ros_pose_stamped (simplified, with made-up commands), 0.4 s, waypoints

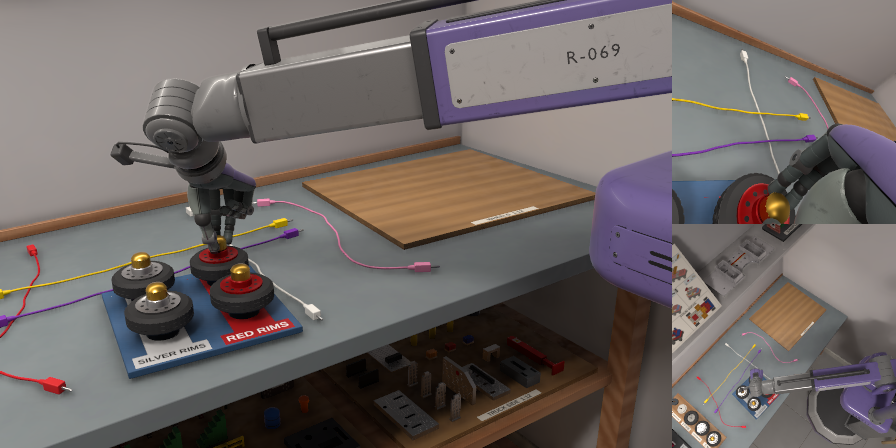R 627 339 79, 0 1 -100, 67 -74 -1, 16, tips 14 31 121, 24 63 122, 6 61 122, -8 28 65, -17 31 56. Base. Camera -196 693 447, 77 -52 -37, -57 -82 -3
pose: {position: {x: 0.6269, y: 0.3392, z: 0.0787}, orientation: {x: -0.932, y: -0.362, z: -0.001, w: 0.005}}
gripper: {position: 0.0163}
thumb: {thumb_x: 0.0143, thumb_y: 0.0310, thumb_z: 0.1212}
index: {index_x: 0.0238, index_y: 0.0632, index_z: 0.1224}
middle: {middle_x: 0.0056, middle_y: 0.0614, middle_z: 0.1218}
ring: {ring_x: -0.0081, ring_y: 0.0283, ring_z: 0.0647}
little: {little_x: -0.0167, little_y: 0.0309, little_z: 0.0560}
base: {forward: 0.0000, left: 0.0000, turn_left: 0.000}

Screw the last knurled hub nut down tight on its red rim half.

pose: {position: {x: 0.6272, y: 0.3399, z: 0.0792}, orientation: {x: -1.000, y: 0.022, z: 0.002, w: 0.000}}
gripper: {position: 0.0016}
thumb: {thumb_x: 0.0166, thumb_y: 0.0380, thumb_z: 0.1198}
index: {index_x: 0.0233, index_y: 0.0598, index_z: 0.1219}
middle: {middle_x: 0.0056, middle_y: 0.0584, middle_z: 0.1208}
ring: {ring_x: -0.0084, ring_y: 0.0285, ring_z: 0.0639}
little: {little_x: -0.0162, little_y: 0.0308, little_z: 0.0568}
base: {forward: 0.0001, left: 0.0000, turn_left: 0.000}
